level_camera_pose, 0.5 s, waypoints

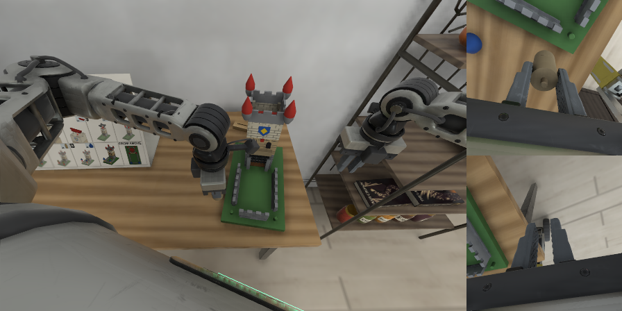R 304 392 261, 1 100 0, 99 -1 -15, 18. L -43 407 210, -1 100 1, 9 1 -100, 31. Base. Head 20 53. Camera 525, 0 79 61, 100 0 0
R576598315501600500599499485018 L489602302499600501509501400031 B500500500 E500500

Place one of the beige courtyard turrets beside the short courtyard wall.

L499608294500600500512500401021 E499500
